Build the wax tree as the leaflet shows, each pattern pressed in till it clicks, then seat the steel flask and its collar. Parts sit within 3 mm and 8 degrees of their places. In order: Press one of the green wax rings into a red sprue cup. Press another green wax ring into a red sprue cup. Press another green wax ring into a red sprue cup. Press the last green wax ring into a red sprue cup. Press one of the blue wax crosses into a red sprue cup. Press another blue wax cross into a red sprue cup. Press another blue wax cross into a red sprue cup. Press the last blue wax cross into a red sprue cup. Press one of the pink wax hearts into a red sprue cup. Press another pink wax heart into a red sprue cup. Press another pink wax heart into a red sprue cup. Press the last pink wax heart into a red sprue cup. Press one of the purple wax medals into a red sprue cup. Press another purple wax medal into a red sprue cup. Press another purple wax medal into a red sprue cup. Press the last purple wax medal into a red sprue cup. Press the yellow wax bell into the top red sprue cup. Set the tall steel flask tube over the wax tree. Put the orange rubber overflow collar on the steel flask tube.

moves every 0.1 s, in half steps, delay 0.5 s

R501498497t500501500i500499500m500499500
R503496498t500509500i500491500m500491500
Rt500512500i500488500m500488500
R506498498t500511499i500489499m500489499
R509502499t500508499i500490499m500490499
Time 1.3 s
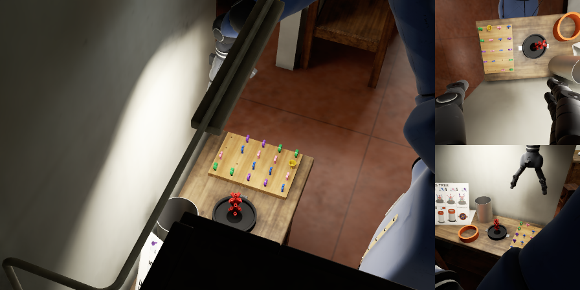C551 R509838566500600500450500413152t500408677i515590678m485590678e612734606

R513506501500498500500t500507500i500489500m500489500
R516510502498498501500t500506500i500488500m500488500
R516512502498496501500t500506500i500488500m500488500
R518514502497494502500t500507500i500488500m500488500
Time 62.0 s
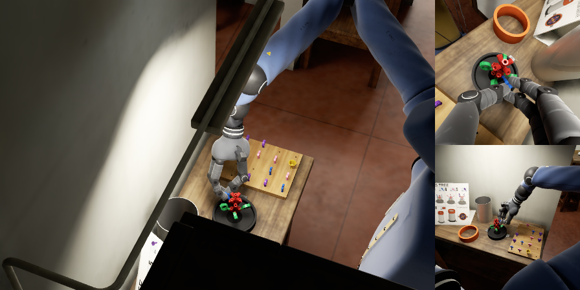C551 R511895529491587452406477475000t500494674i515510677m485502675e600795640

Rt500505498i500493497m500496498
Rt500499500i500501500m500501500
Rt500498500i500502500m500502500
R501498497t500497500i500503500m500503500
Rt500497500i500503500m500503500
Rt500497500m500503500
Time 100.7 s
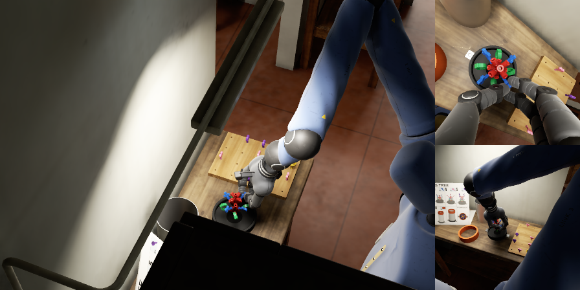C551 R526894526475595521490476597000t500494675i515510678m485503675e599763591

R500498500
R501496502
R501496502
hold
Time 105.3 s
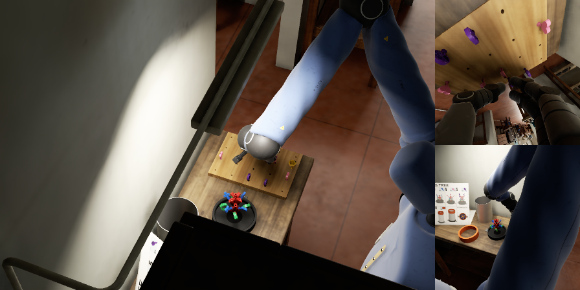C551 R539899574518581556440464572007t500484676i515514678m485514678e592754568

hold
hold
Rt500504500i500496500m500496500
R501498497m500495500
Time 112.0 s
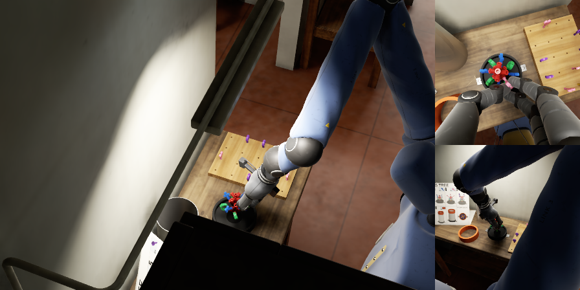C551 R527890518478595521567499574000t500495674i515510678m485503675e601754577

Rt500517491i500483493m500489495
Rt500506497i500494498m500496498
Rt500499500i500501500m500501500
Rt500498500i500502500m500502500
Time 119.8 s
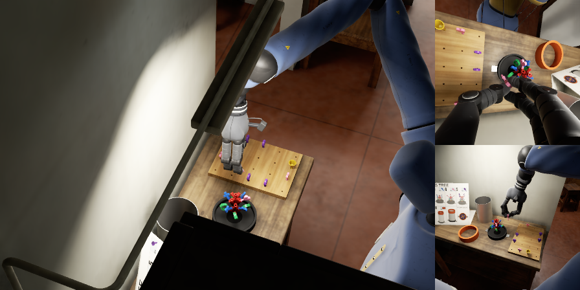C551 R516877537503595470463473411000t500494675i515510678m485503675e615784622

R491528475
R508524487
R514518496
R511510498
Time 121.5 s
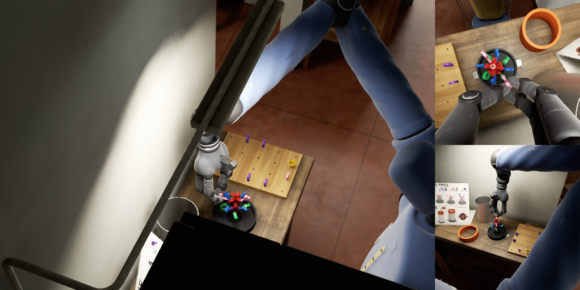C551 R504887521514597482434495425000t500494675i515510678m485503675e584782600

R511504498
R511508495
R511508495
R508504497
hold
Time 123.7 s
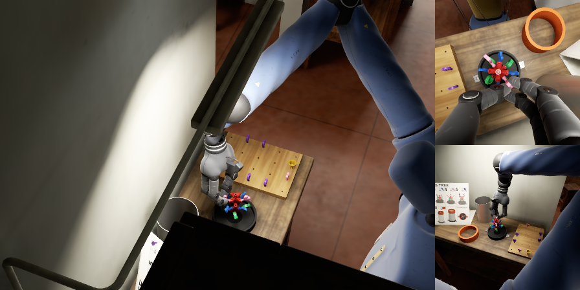C551 R508890522512597480433493426000t500495674i515511678m485504675e587784605

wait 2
Rt500512494i500487495m500493497
Rt500501500i500499500m500499500
Rt500499500i500501500m500501500
Rt500498500i500503500m500503500
Rt500498499
Ri500502500
Rt500498500m500501500
R501498497i500501499
R496492498t500499500
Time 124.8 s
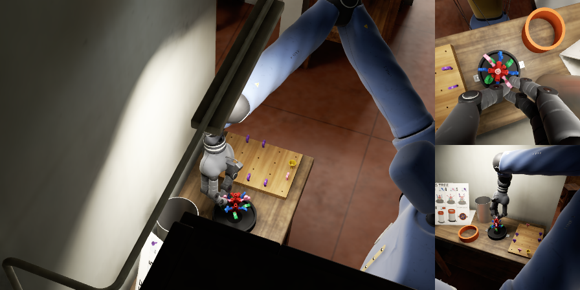C551 R507890522512597481433493426000t500494675i515512679m485505676e586784604

R486482497t500499500
R478468500
R471454507498498501500t500499500m500501500
R475448521497488507500t500497501i500499500m500503501e518476491
R486450540493476512500t500496501m500505502e541476511
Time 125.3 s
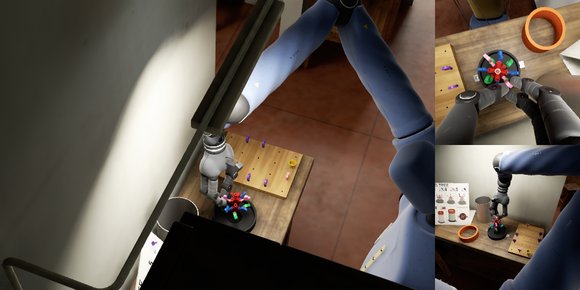C551 R507890522512597481433493426000t500491674i515515678m485507675e586784604

R500462558489464519500t500496502e560490537
R506480568486452526500i500499500m500504502
R510500573485444532500
R511516572486442533500t500499500
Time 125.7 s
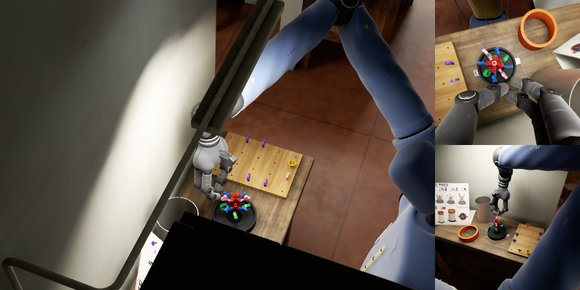C551 R502883523511597480434492425000t500490675i515515678m485507675e586781602

R512526569489442534500e574536569
R510532570491442537500e575540566
R511534567492442539500e575546566
R511536567493444540500e571550564
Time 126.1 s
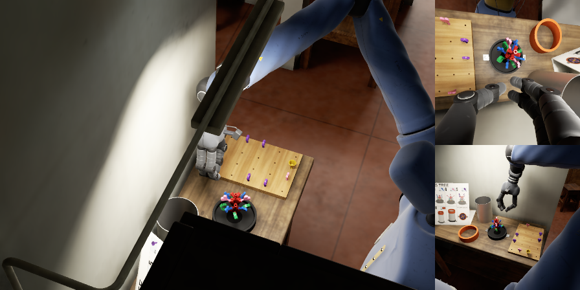C551 R502877536503596474461477411005t500486676i515514678m485512677e598779608

R511536567495446539500e569550557
R511536567496452538500e566550552
R509536561498462533500e555548543
R507536555500476522500e538540532
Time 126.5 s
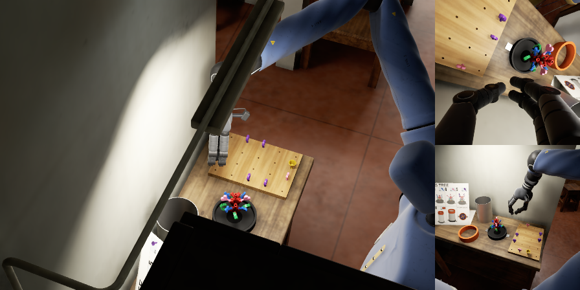C551 R503883551492593464509465407006t500485676i515514678m485513678e614786622

R505534540501488509500e518528520
R502528518501496504500e505518511
R501518504501500502500e502512506
R502506499
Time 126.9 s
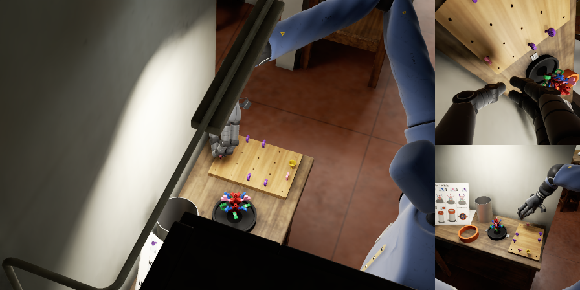C551 R505891566482588456552470420006t500485676i515514678m485513678e628795634

hold
hold
hold
hold
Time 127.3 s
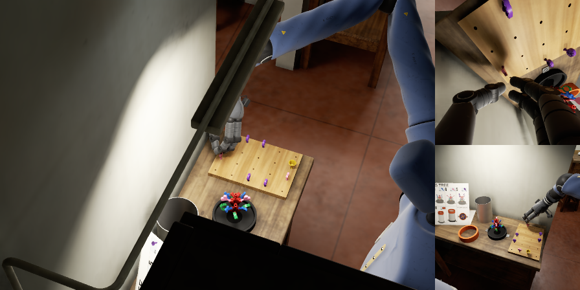C551 R506898573479586454561474425006t500485676i515514678m485513678e633801639

R501506497t500497500i500503500m500504500
R503514498
R503520498
R501522497502500499500
R501520497
R501516497e496524512
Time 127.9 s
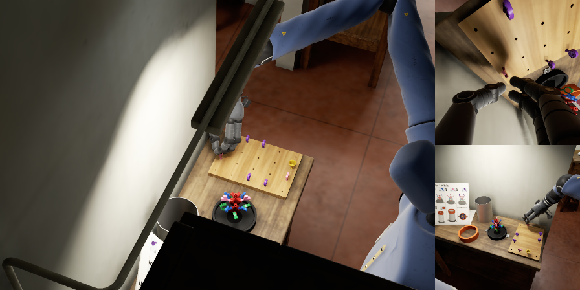C551 R506898573479586454560474424006t500485676i515514678m485513678e633802639

R502510499
hold
hold
hold
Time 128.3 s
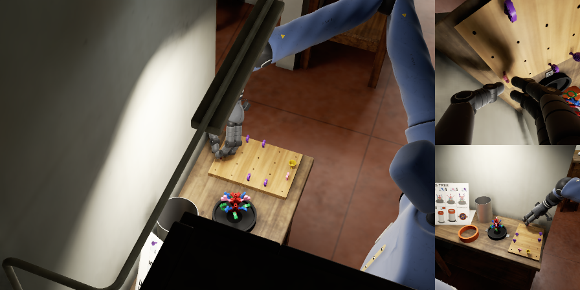C551 R506903573480587454560474424012t500482676i515516678m485517678e632804640

hold
hold
R501496497
hold
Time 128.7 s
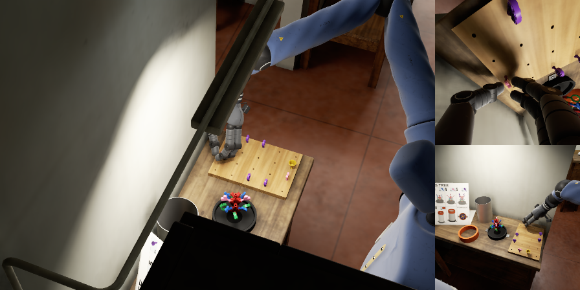C551 R506906574480587454560474424012t500482676i515517678m485517678e631806641

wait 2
Rt500504500i500496500m500496500
hold
Rt500504500i500496500m500496500
Rt500504500i500496500m500495500
Rt500504500i500496500
Rt500504500i500496500m500495500
R502490499t500504500i500495500m500496500
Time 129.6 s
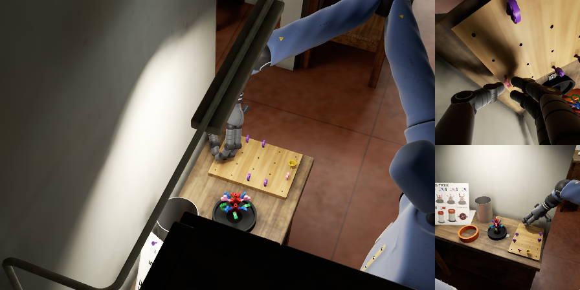C551 R506905573480587455560474424009t500484676i515515678m485515678e631806641

R502476499t500509496i500493497m500494497
R503458493t500518490i500485493m500487493
R502442484t500525484i500479488m500482490
R504434466506498498500t500523487i500479489e496462479
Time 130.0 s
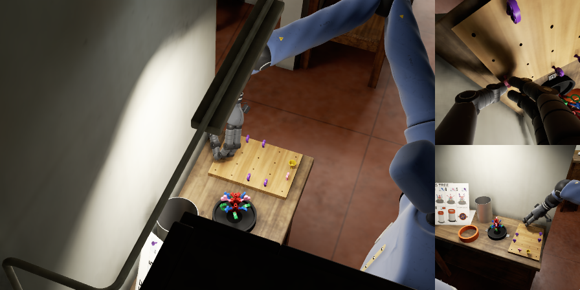C551 R506905573480587455560474424000t500489676i515511678m485510678e631806641

R506434443513496494500i500477489m500485493e479438461
R508438421521494491500e455422443
R509446408530492487500e433416427
R509452405536490486500
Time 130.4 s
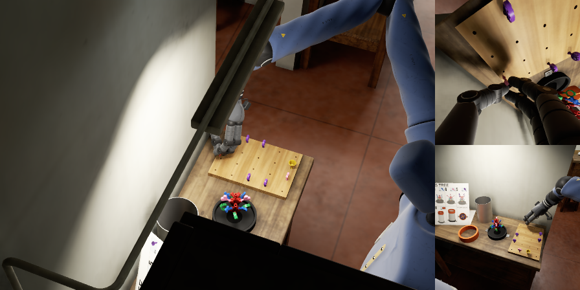C551 R507900573480587455560474424000t500493675i515510678m485504675e632805640

R509456408536490486500
R509456412533488485500
R510458414532488484500
R509458412532490484500e430412354
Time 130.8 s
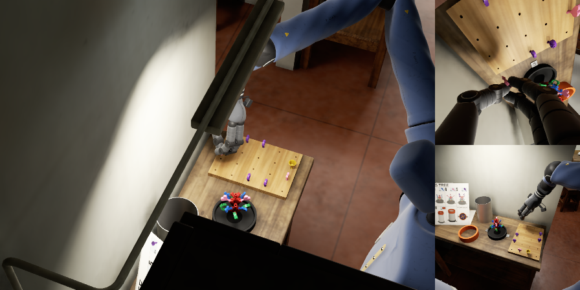C551 R508887561484592464561480424000t500493674i515509678m485502675e628793632

R508462414532490484500
R510468414531490482500
R510478417529492483500
R509496420528492484500
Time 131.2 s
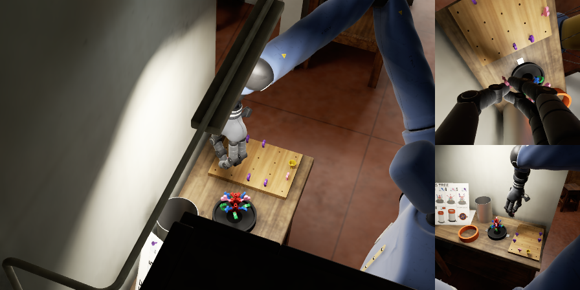C551 R510878543496599488566493425000t500493674i515509678m485502675e613773611

R509512420528490484500e438476344
R509532422523492485500e436492360
R508546425520494487500
R506552443513496491500i500477488
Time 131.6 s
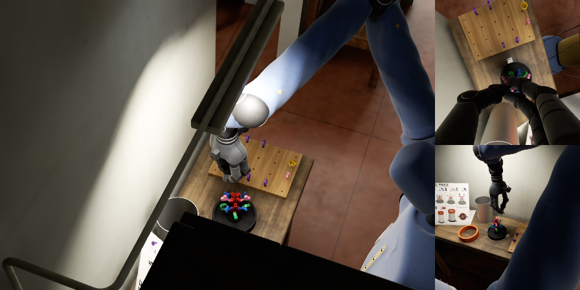C551 R513871526508599510571502430000t500493674i515509678m485502675e599756579

R506548462
R506536484
R504526502
R502518511
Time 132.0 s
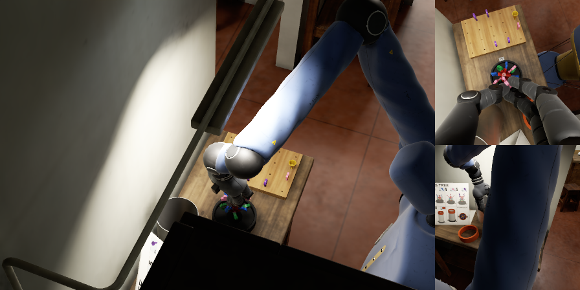C551 R515875510518594529576506435000t500493674i515509678m485502675e587750548

R501510509
R502504506
R501502504
hold
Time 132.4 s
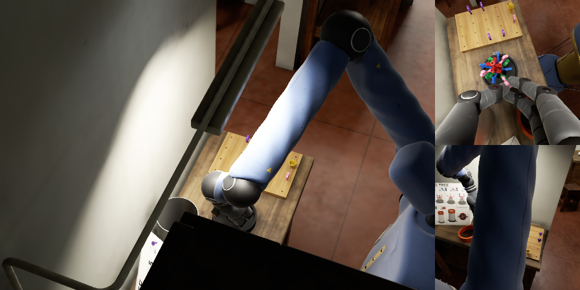C551 R516885504520592534577507436000t500493674i515509678m485502675e577754539

R500500500
hold
hold
Rt500521489i500476487
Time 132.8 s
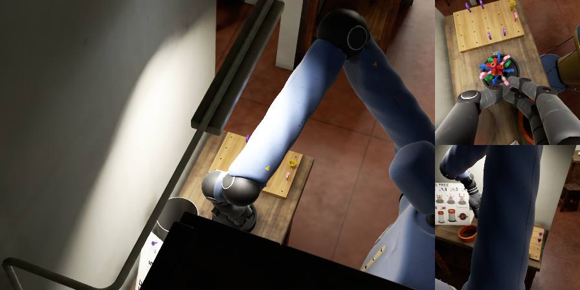C551 R516887506520592533577507436000t500493674i515509678m485502675e576756541

hold
hold
R500500500503502498500
R501500502504506495500
R499502503
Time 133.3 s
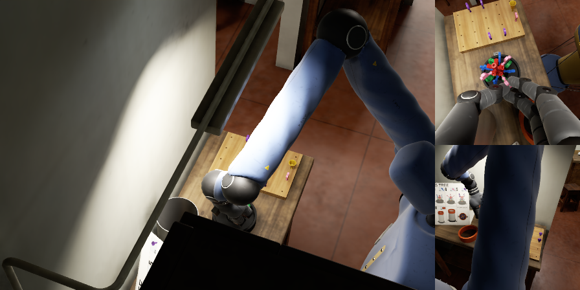C551 R515887506520592533577507436000t500493675i515509678m485502675e576756542

R501504504
R500506507
R501508509
hold
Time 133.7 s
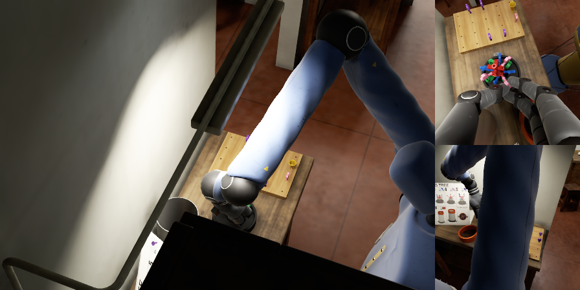C551 R516888507521592534576507435000t500493675i515509678m485502675e576756541

hold
hold
R502502503
R501508509
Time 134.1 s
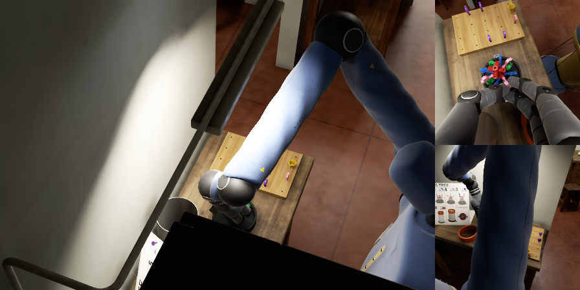C551 R515889508523591534575506434000t500493675i515509678m485502675e574757541

R500510512
R502510513
R500510512i500474487e498504501
Rt500522487i500478490e499502498
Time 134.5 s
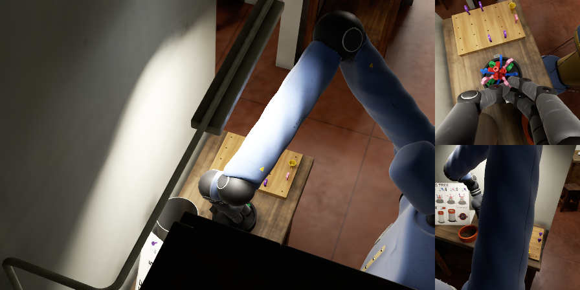C551 R515890509522591534575506434000t500493675i515509678m485502675e574757542

R503504505
R503500501
R503498498
R504498495
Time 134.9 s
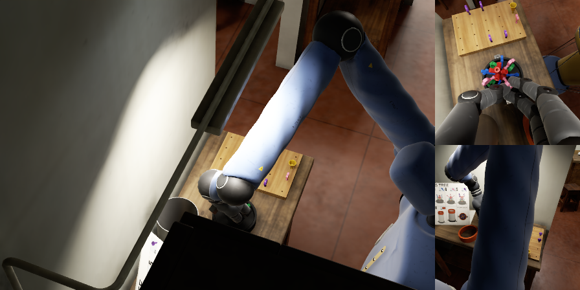C551 R515890510523591534575506434000t500495674i515510677m485502675e574758543

hold
hold
Rt500517491i500483493m500489495
Rt500506497i500494498m500496498
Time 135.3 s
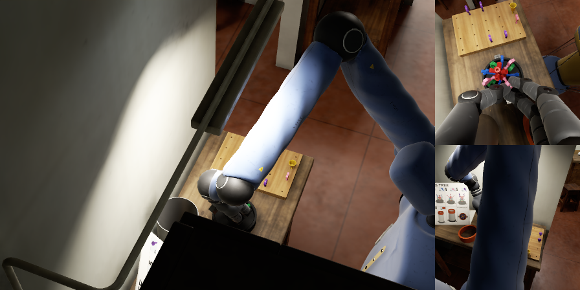C551 R515890510523591534575506434000t500495674i515511678m485502675e574757541

Rt500499500i500501500m500501500
Rt500498500i500502500m500502500
Rt500497500i500503500m500503500
Ri500503500m500503500
Rt500498500i500503500
Rt500498500
R501496497i500500499
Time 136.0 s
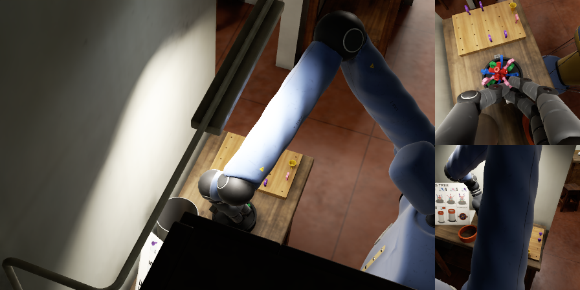C551 R515890510522591534575506434000t500492675i515511678m485504676e574757541

R500486488i500499500
R501474480
R507464478m500503500e522478468
R514458486t500498501m500505501e533472478
R528458506495502503500t500497501m500506502e544476531
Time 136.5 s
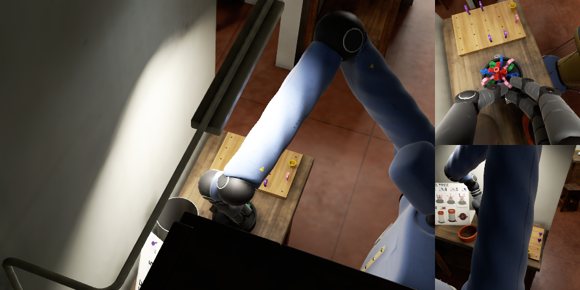C551 R515890510523591534575506434000t500490675i515515678m485506676e574757542

R540464528487504506500t500496502e557484590
R544476545481506510500m500503501e563494628
R541482547477506513500m500502501e566506643
R539484544474508512500e569518648
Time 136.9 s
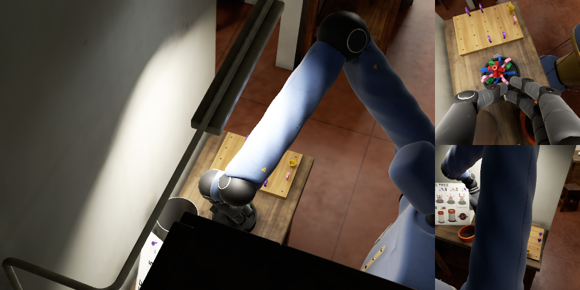C551 R516886507522591534575506434000t500489675i515514678m485507676e577754538

R538486542474508512500e573528643
R536490541474508512500e576536641
R539494541473508510500e579546637
R538496542473508510500e586554635
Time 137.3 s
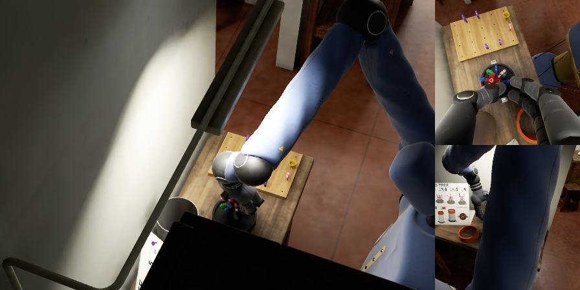C551 R523879511519595526573505432005t500485676i515514678m485513677e589750553

R539502544472508512500e590564632
R538510542472508512500
R536514541472508512500
R535520542472508512500
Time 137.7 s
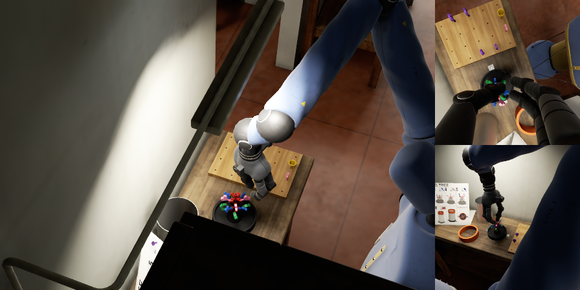C551 R530876521510599508569499428006t500485677i515514678m485514678e605755583

R536524541471508510500
R535528539471508510500e600604594
R535530539471508510500e606608584
R536534541471508510500e608616577
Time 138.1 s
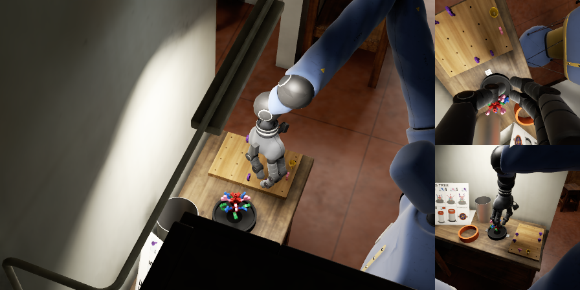C551 R538877530501599487565489425006t500485677i515514678m485514678e624767610

R539536544472506509500e610622569
R537536545474506508500e608620555
R538540542480504506500e596602537
R533540536488502503500e573574524
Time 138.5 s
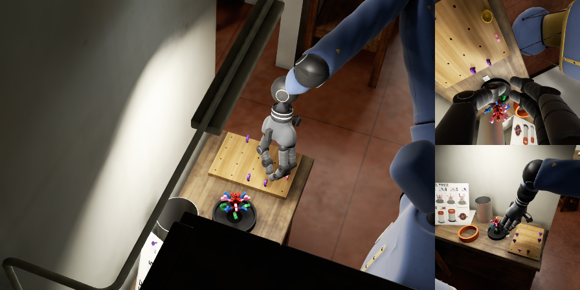C551 R545882539492594467562478425006t500485677i515514678m485514678e644788632

R520534520
R509526506
R503514501
hold
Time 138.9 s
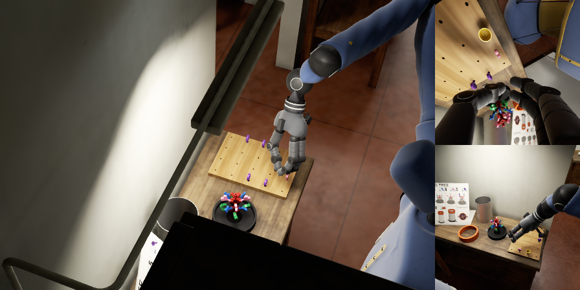C551 R553890548484584449560467427006t500485677i515514678m485514678e666812646

hold
hold
hold
R498506497500502500500t500497500i500503500m500503500
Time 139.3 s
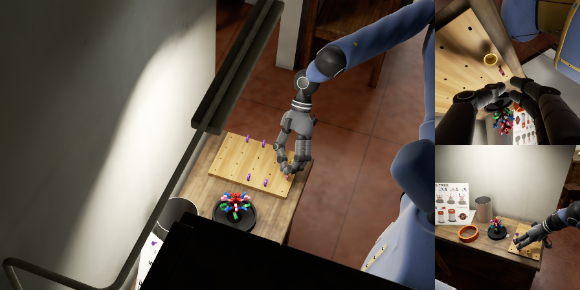C551 R558898553482581444560464429006t500485677i515514678m485514678e675822649

R498516497
R499522496
R501524497m500501500
R501522497
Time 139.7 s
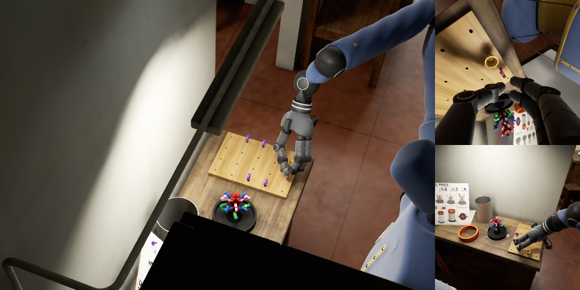C551 R558898553482581444560464429006t500485677i515514678m485514678e675822649

R501518497
R501510497
hold
hold
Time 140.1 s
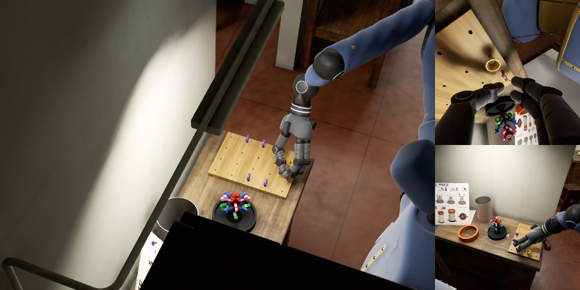C551 R557902553482581444559464428012t500482677i515516678m485517678e674824650

hold
Rt500505500i500495500m500495500
hold
Rt500505500i500495500m500495500
